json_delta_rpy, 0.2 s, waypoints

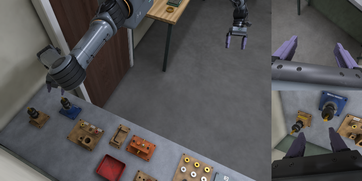R -206 -512 1097, -24 -26 -94, 88 36 -32, 60. L 605 285 1063, 25 -70 -67, -90 -43 12, 94. Base. Camera 486 -853 2018, -27 48 -83, 89 45 -3

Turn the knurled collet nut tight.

{"right": {"position": {"x": -0.7, "y": 0.1, "z": 4.8}, "rotation": {"roll": -0.2, "pitch": 0.2, "yaw": 0.0}}, "left": {"position": {"x": -0.3, "y": -0.1, "z": 0.5}}, "base": {"forward": 0.2, "left": 0.1, "turn_left": 0.0}}
